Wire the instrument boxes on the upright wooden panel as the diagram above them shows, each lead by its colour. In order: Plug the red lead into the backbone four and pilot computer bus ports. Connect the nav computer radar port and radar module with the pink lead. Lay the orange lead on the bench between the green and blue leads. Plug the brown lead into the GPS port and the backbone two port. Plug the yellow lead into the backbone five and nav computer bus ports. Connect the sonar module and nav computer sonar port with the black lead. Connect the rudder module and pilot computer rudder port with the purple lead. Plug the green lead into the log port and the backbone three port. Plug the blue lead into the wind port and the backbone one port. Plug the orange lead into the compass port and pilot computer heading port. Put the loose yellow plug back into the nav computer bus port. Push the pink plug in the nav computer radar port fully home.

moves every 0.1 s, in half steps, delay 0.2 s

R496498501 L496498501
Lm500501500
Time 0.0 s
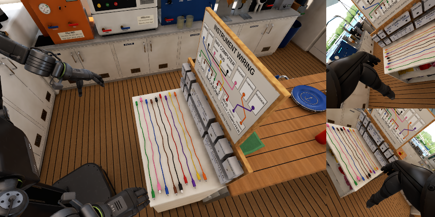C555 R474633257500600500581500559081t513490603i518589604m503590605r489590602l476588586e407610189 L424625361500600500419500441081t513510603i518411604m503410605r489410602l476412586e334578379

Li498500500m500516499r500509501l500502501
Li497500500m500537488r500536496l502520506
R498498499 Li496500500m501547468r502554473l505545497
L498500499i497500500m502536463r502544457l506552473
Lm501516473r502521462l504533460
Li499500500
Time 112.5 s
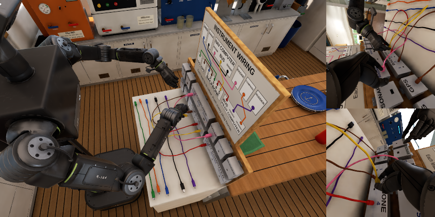C555 R527682366552585507505488599001t513530604i513551605m505537554r492535548l482535543e468652275 L518661402568572516477500597014t513480605i513442605m505463563r492466556l482467550e414636439

R500452498490470465500m500501499r500501499
R504454499490470465500
R507460497492474471500
R509468498495482478500
R506480499497490487500
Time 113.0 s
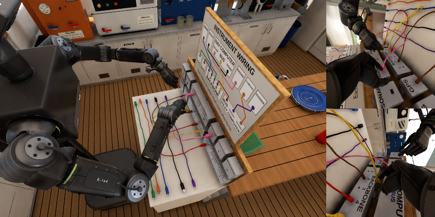C555 R529672366569570515482497598002t513530604i513551605m505538553r492535547l482535543e473647270 L518661402568572516477500597014t513480605i513442605m505463563r492466556l482467550e414636439

hold
R498496500500498500500
hold
hold
R499498498
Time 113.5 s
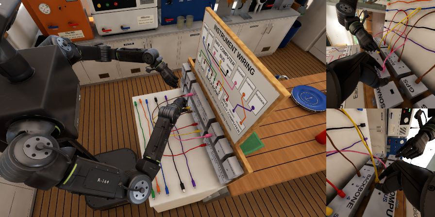C555 R529669366572567517477500597002t513530604i513551605m505538553r492536547l482535543e475646269 L518661402568572516477500597014t513480605i513442605m505463563r492466556l482467550e414636439

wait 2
R499518498500506500500t502519492i503480491r499501500
R498540500500514500500t502516494i503483493
R497566503500526502500t502513495i501485494
R501582506500536502500t504511496i498487495
R502594509499542504500t504510497i499488496
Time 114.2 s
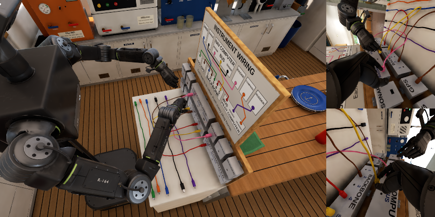C555 R530673366573567514482500598001t511531604i517551605m505538552r491536547l482535543e471649271 L518661402568572516477500597014t513480605i513442605m505463563r492466556l482467550e414636439

R504602509499542504500t504510497i500489496
R504610509499536504500t503509497i501490496
R504614509500526502500t501509497i501490497
R503604507i501491497
R501586506
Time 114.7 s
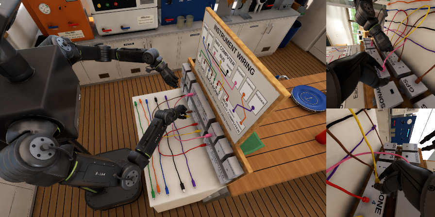C555 R531694368571570494509500600003t514529604i513551605m505538552r491536547l482535543e460657285 L518661402568572516477500597014t513480605i513442605m505463563r492466556l482467550e414636439

R500560502
R496542499
R497526497t499509497
R496518499i501491497
R499510498
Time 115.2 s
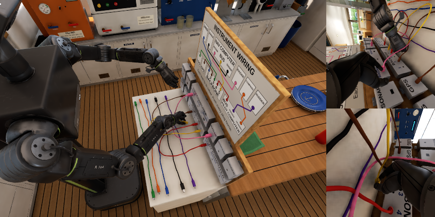C555 R532709369571570491513500599003t514529604i513551605m505538552r491536547l482535543e457658291 L518661402568572516477500597014t513480605i513442605m505463563r492466556l482467550e414636439

hold
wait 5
Rt502511497i502489497
R500500498t503518493i503482493m500499501l500500501
Rt503522491i504478490
R501498496t503523491
